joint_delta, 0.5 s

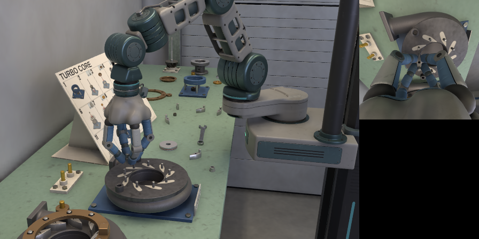R joints -33 -20 26 93 0 61 -74, 449 420 114, 0 0 -100, -60 80 0, 14, tips 0 -16 157, 16 0 157, 0 17 157, -17 0 157. Torso joints 573. Base. Camera 160 1299 555, 17 -92 -35, -98 -19 1

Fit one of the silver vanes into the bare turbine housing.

R466498578391502527446486t500509495i486500493m500486493r515500492 B500500500
